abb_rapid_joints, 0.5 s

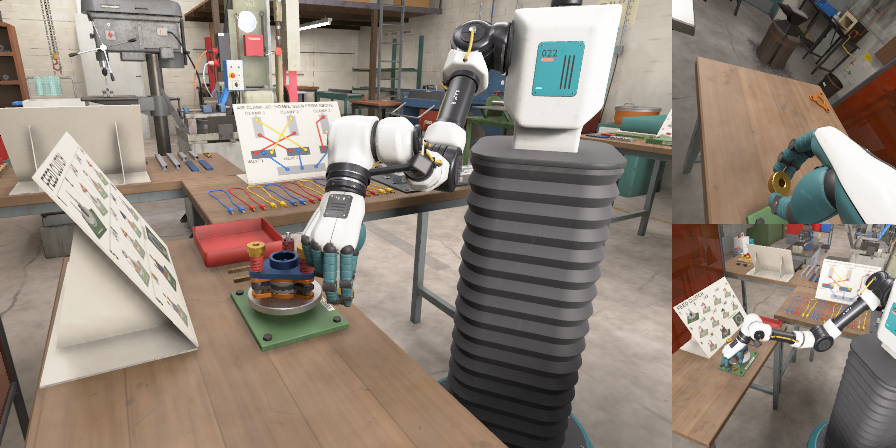R joints 40 4 74 8 -77 -7, 638 -249 81, -1 1 -100, 99 11 -1, 20, tips 14 29 124, 24 63 125, 7 64 125, -10 43 56, -22 42 51. Torso joints 396. Base. Camera 1155 -40 373, -87 -37 -33, -40 92 1
MoveAbsJ [39.7,4.2,74.3,8.5,-76.9,-7.0], vmax, fine, tool0;
g_MoveTo 19.8;
Set_thumb [13.7,28.8,123.9];
Set_index [23.9,63.4,124.6];
Set_middle [6.9,63.8,125.0];
Set_ring [-10.3,43.0,56.1];
Set_little [-21.9,41.6,50.6];
Set_torso [396.5];
Set_base [0.0,0.0,0.0];

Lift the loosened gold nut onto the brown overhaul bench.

MoveAbsJ [37.2,2.1,65.9,4.1,-65.5,-4.1], vmax, fine, tool0;
g_MoveTo 4.9;
Set_thumb [15.0,46.7,118.8];
Set_index [22.0,55.6,121.9];
Set_middle [6.4,55.1,121.6];
Set_ring [-10.4,43.2,56.0];
Set_little [-21.5,41.6,50.5];
Set_base [0.0,-0.2,0.0];
